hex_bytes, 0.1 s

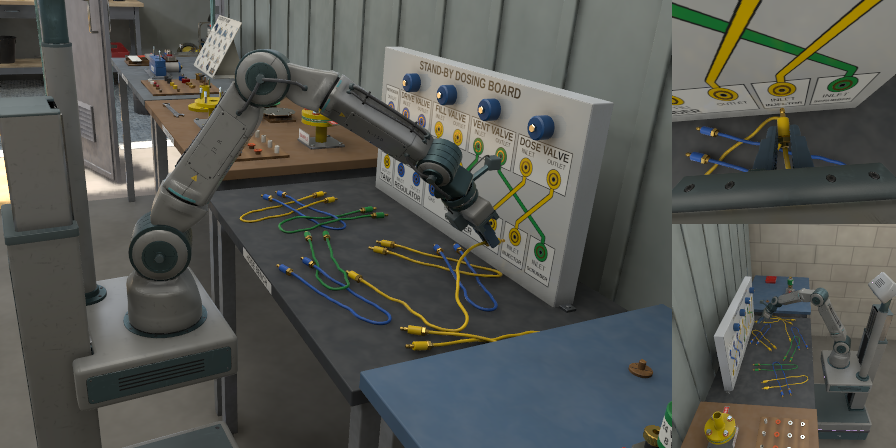R 334 505 1212, 58 77 27, 41 1 -91, 14. Base. Camera 604, 2 37 93, 100 -4 0

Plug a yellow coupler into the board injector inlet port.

85E8058277F1814818FFE800800800
